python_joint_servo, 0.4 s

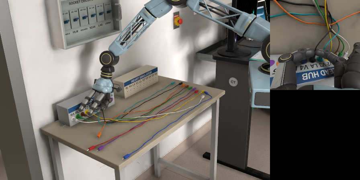R joints 15 61 19 79 -4 32 -77, 906 15 36, 20 23 -95, 27 92 28, 0, tips 0 -13 158, 30 122 159, 0 9 160, -30 123 159. Torso joints 569. Base. Camera 260 1490 799, 27 -88 -38, -96 -27 -6
arm.servo_j([0.264, 1.057, 0.333, 1.372, -0.063, 0.563, -1.340])
arm.gripper.move(0.000)
arm.move_thumb(0.000, -0.013, 0.158)
arm.move_index(0.030, 0.122, 0.159)
arm.move_middle(0.000, 0.009, 0.160)
arm.move_ring(-0.030, 0.123, 0.159)
torso.move(0.569)
base.move(0.000, 0.000, 0.000)

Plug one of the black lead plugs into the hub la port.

arm.servo_j([0.264, 1.071, 0.334, 1.334, -0.065, 0.585, -1.345])
arm.move_thumb(0.000, -0.008, 0.155)
arm.move_index(0.030, 0.112, 0.167)
arm.move_middle(0.000, 0.001, 0.156)
arm.move_ring(-0.030, 0.112, 0.167)
